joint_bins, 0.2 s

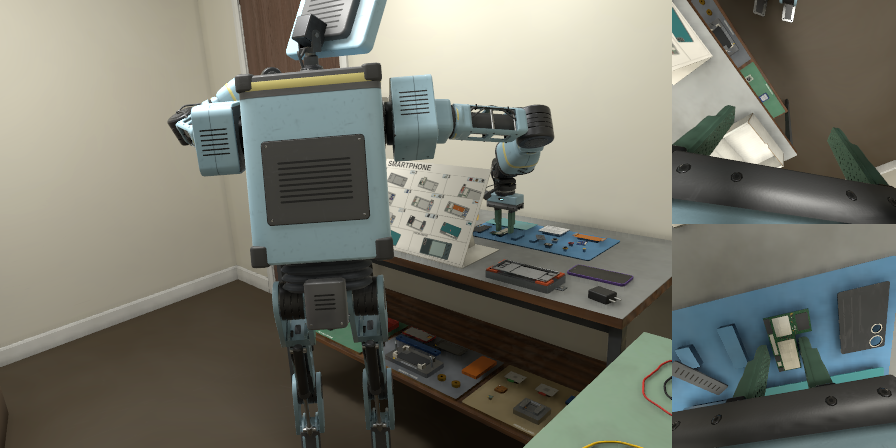R joints 66 80 -86 87 -95 58 -125, 358 -565 24, 1 0 -100, 73 69 1, 35. L joints 101 37 -66 111 -81 112 -104, 400 163 364, 0 0 -100, 0 100 0, 110. Torso joints 500. Base. Camera -1405 -126 613, 96 7 -29, 4 -100 -9

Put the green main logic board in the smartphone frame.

128 128 128 128 128 128 128 56 128 128 128 128 128 128 128 255 128 128 128 128
